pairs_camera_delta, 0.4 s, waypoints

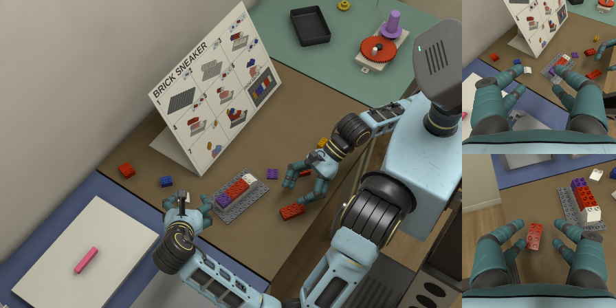R 173 100 1580, -63 73 27, -58 -67 47, 44, tips 19 -30 131, 19 31 131, -19 31 131, -19 -30 131. L -96 119 1414, 9 -36 93, 100 6 -7, 44, tips 19 30 131, 19 -30 131, -19 -31 131, -19 30 131. Base. Camera 1446, -2 -56 -83

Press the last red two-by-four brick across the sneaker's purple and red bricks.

R: position x=-16 y=+25 z=-9 rotation rx=-1.2 ry=+4.4 rz=+11.8 grip=+1 thumb thumb_x=+0 thumb_y=+0 thumb_z=+0 index index_x=+0 index_y=+0 index_z=+0 middle middle_x=+0 middle_y=+0 middle_z=+0 ring ring_x=+0 ring_y=-1 ring_z=+0 | L: position x=+0 y=+0 z=-1 rotation rx=-0.4 ry=-0.1 rz=+0.2 grip=+1 thumb thumb_x=+0 thumb_y=+0 thumb_z=+0 index index_x=+0 index_y=-1 index_z=+0 middle middle_x=+0 middle_y=-1 middle_z=+0 ring ring_x=+0 ring_y=+0 ring_z=+0 | base forward=+0 left=+0 turn_left=+0.0
